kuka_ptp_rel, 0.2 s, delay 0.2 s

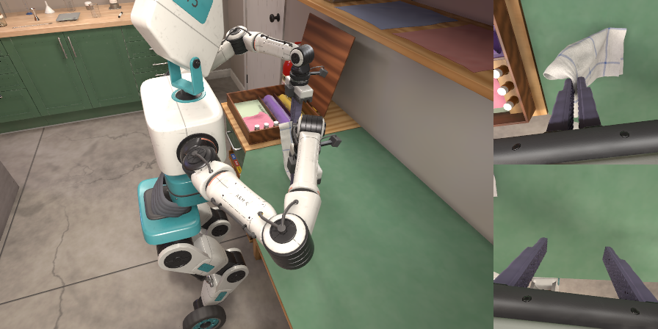R joints 109 75 -89 132 -73 99 -113, 317 -289 141, 1 3 -100, -15 -99 -3, 90. L joints 113 15 -96 84 112 -92 67, 457 28 183, 0 0 -100, -2 -100 0, 7. Torso joints 279. Base. Camera -36 -818 812, 25 71 -66, 94 -34 -1

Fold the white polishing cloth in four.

R: PTP_REL {A1 0.18, A2 0.58, A3 0.20, A4 0.21, A5 0.16, A6 0.62, A7 0.20}
R: GRIP(89.9)
L: PTP_REL {A1 3.87, A2 1.41, A3 1.00, A4 -0.85, A5 3.07, A6 -3.29, A7 -0.65}
L: GRIP(4.9)
SET_torso({t1 0.8})
